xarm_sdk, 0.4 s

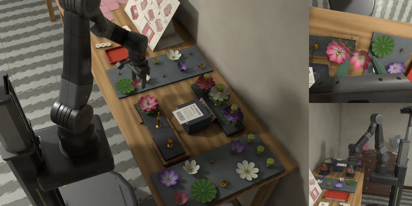R 375 185 930, 0 1 -100, -31 95 1, 60. Base. Camera 65 -868 2060, 23 61 -76, 94 -34 0
arm.set_servo_cartesian([375.1, 184.6, 930.4, 179.5, 0.2, -161.8])
arm.set_gripper_position(467)
base.move(0.0, 0.0, 0.0)

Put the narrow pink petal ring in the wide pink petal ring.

arm.set_servo_cartesian([390.1, 112.7, 930.4, 180.1, 0.0, -159.9])
arm.set_gripper_position(463)
base.move(0.1, 0.2, 0.0)
